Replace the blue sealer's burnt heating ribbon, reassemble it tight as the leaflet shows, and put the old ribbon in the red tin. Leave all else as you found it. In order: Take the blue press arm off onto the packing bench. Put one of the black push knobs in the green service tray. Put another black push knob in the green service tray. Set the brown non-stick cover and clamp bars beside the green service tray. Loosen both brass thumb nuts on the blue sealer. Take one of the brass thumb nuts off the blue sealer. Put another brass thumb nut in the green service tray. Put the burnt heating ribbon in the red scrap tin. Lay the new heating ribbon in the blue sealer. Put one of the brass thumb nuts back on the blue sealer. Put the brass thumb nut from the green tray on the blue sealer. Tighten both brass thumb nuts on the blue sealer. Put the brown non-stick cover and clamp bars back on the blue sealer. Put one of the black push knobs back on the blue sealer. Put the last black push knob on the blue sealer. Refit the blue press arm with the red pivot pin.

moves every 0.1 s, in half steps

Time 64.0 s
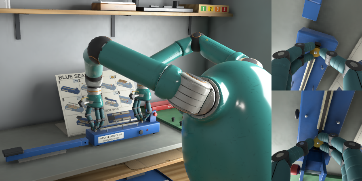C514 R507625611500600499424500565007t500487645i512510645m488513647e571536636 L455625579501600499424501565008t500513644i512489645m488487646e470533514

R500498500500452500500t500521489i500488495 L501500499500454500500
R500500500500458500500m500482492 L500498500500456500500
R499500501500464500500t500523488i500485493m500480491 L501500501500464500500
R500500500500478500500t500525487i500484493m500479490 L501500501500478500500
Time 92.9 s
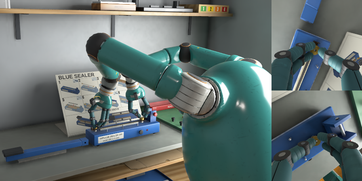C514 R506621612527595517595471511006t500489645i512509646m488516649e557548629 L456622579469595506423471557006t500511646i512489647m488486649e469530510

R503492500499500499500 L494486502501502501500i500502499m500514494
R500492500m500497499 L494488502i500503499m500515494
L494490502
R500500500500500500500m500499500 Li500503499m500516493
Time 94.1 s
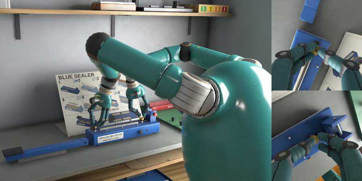C514 R506620612528595517595470511003t500489646i512509647m488510646e557547629 L455622579469595506424471559004t500511646i512492646m488488648e469530509

L496492504t500507500i500492500m500511491
L496494504i500491500m500510490
Li500493501m500510491
Lm500496501
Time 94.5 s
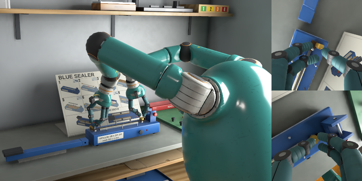C514 R506620612528595517595470511003t500489646i512509647m488510646e557547629 L455621579468595507424470558009t500518646i512484646m488498638e469530509

R500502500 L500502500i500499501m500488507
Lm500487508
hold
Lm500495502
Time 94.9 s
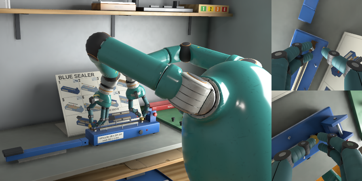C514 R506620612528595517595470511003t500489646i512509647m488510646e557548629 L455621579468595507424470558016t500518646i512483647m488485646e469530509

hold
hold
hold
L500498500
hold
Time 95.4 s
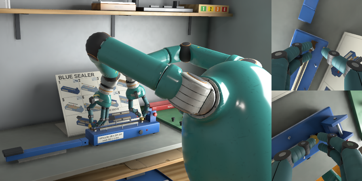C514 R506620612528595517595470511003t500489646i512509647m488510646e557548629 L455621579468595507424470558017t500518646i512483647m488484647e469530509

hold
hold
R500492500 L500492500
R500486500 L500482500
R500488500 L500474500
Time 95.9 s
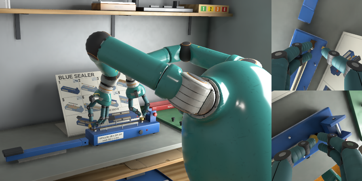C514 R506619612528595517595470511003t500489646i512509647m488510646e558547629 L455619579468595507424470558017t500518646i512483647m488484647e469529508

L499474499
L499482499
hold
hold
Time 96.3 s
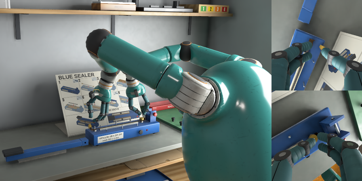C514 R506618612528595517595470511003t500489646i512509647m488510646e558547629 L455615579468595507424470558017t500518646i512483647m488484647e469527507

hold
R500496500 L501496501
R500494500501500501500e498498507 L501494501e497496500
Re496506517 Le490504498
Re493520522 Le482516495
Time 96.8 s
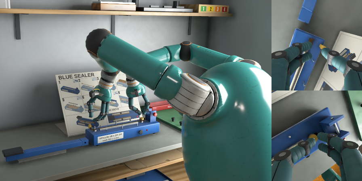C514 R507618612528595517595470511003t500489646i512509647m488510646e557547631 L455615579469595506424471558017t500518646i512483647m488484647e469528507

R499496501e494520521 L497494500e484516491
R500496500e495520518 L500496500e485518492
R501500499e495518512 L501500499e488518495
R500502500e495512507 L500502500e493514498
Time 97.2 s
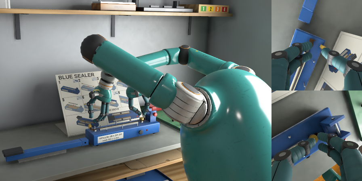C514 R507618612527595517595471511003t500489646i512509647m488510646e556552635 L455615579468595506424471558017t500518646i512483647m488484647e465532506

R497498500 L499498501
R500502500 L500502500
R500498500
hold
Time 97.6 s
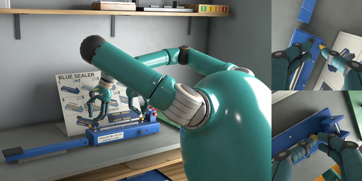C514 R506618612527595517595471510003t500489646i512509647m488510646e556552635 L455615579468595507424470558017t500518646i512483647m488484647e465532505

R500502500499500499500 L500504500
L499504501500500494500t500503500i500497500m500497500
L488506508501504477500
R500502500 L477510513501506459500
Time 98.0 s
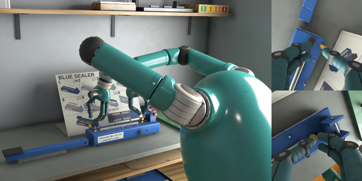C514 R507618612528595517595470511003t500489646i512509647m488510646e556552635 L454615580475597507423476559021t500520646i512482647m488482647e464534505

L471516515502508445500
L469518517502508439500
L471516518502508442500
L473516518500508446500
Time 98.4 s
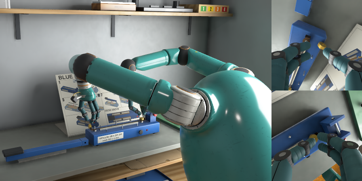C514 R506618612528595517595470511003t500489646i512509647m488510646e556552635 L449619583518598508423509563023t500521646i512481647m488481647e459549507

L478514514503506455500
L482512510504504465500
L484510509502504472500
L490508506500504479500
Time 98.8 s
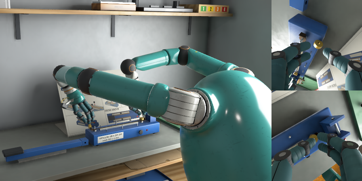C514 R506618612528595517595470511003t500489646i512509647m488510646e556552635 L446621586546588508431530566023t500521646i512481647m488481647e461563520

L496506504
hold
L499500499
hold
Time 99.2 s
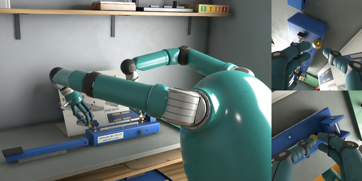C514 R506618612528595517595470511003t500489646i512509647m488510646e556552635 L445621586550586508433533567023t500521646i512481647m488481647e463566524

hold
hold
L506508500501504499500
L511516503504506499500
L511518503503506500500
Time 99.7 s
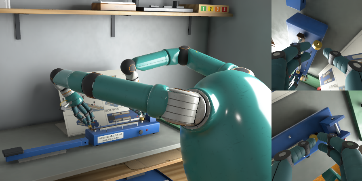C514 R506618612528595517595470511003t500489646i512509647m488510646e556552635 L447623587550586508435532569023t500521646i512481647m488481647e463566523

L508514503503504500500
L507512502
L506510500
L506510500
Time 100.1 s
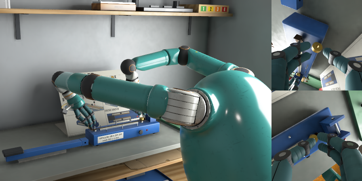C514 R506618612528595517595470511003t500489646i512509647m488510646e556552635 L448626587550586508436531570023t500521646i512481647m488481647e462567522

L506510500
hold
hold
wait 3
Lt500494500i500505500m500505500
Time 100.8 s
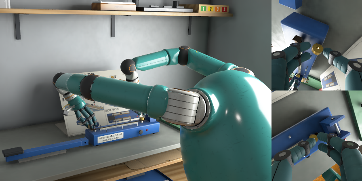C514 R506618612528595517595470511003t500489646i512509647m488510646e556552635 L449627587550586508436531570023t500521646i512481647m488481647e462567521

hold
Lt500494500i500505500m500505500
Lt500494500i500506500m500505500
Lt500499499i500501499m500505500
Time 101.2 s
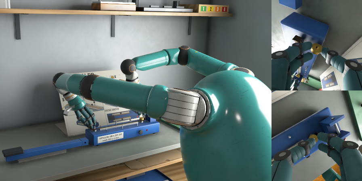C514 R506618612528595517595470511003t500489646i512509647m488510646e556552635 L449627587550586508436531570014t500516646i512484647m488486647e462567521

Lm500505500
Lm500505500
Lm500505500
Li500501500m500505500
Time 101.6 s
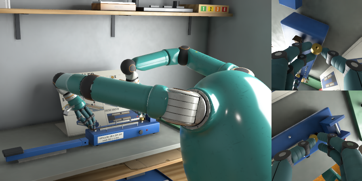C514 R506618612528595517595470511003t500489646i512509647m488510646e556552635 L449627587550586508436531570012t500516646i512483647m488491647e462567521

Lt500497499i500502499m500502499
Lt500492497i500506498m500504497
Lt500487495i500510497m500506496
Li500511497m500506497
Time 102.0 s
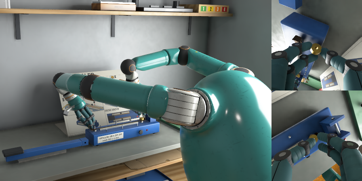C514 R506618612528595517595470511003t500489646i512509647m488510646e556552635 L449627587550586508436531570008t500514645i512484646m488495645e462567521

Li500512496m500505498
Li500514495
hold
hold
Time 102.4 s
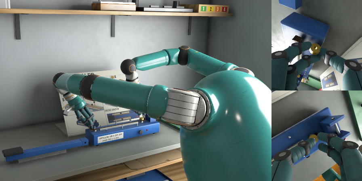C514 R506618612528595517595470511003t500489646i512509647m488510646e556552635 L449627587550586508436531570003t500512644i512483647m488501643e462567521

L500492500
L500486500
L500478500
L500474500
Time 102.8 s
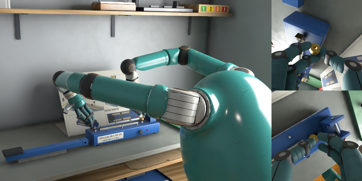C514 R506618612528595517595470511003t500489646i512509647m488510646e556552635 L449624587550586508436531570003t500512644i512483647m488501643e461566521

L500482500
hold
L500500500
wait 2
Li500515494
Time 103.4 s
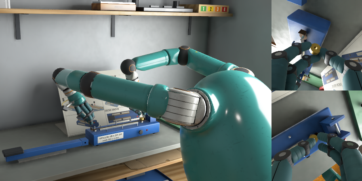C514 R506618612528595517595470511003t500489646i512509647m488510646e556552635 L449622587550586508436531570003t500512644i512483647m488501643e462565521

hold
hold
L481500493
L460502485499500501500
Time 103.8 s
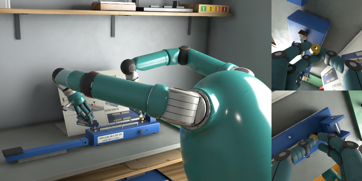C514 R506618612528595517595470511003t500489646i512509647m488510646e556552635 L447622587550586508436531570003t500512644i512483647m488501643e462565522

L449506479497500508500
L449508479494500521500
L450510480489498539500
L453516483484496551500
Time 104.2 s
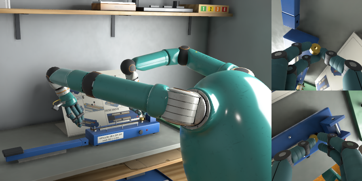C514 R506618612528595517595470511003t500489646i512509647m488510646e556552635 L436624582536593504431524568003t500512644i512483647m488501643e462564522

L454520485482494561500
L457526487482494567500
L461532489482496564500
L465538491485496556500e511474512
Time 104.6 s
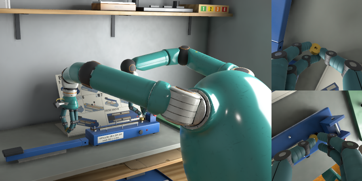C514 R506618612528595517595470511003t500489646i512509647m488510646e556552635 L425630579490599491423498564003t500512644i512483647m488501643e461555518

L478544493491496538500t500492497i500515494
L489546497495498518500
L496536498498500507500
L499530499
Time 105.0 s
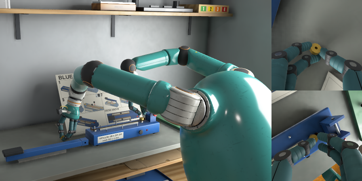C514 R506618612528595517595470511003t500489646i512509647m488510646e556553635 L421639578472595486424487563003t500513645i512483647m488501643e463555521

L500520500
L500514500
hold
L500506500
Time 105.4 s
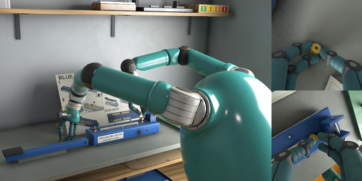C514 R507618612528595517595470511003t500489646i512509647m488510646e556553635 L421642577472595486424487563003t500513645i512484646m488501642e462557521

hold
Lt500490496i500513495
L501506501500500500500
L501504501
L500502500
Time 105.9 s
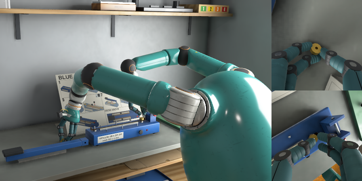C514 R506618612528595517595470511003t500489646i512509647m488510646e556553635 L421642577471595486424487563003t500513645i512484646m488502642e463557521

L500500500
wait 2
Lt500494498i500509497
Lt500499500i500502500
Lt500501500i500499500m500499500
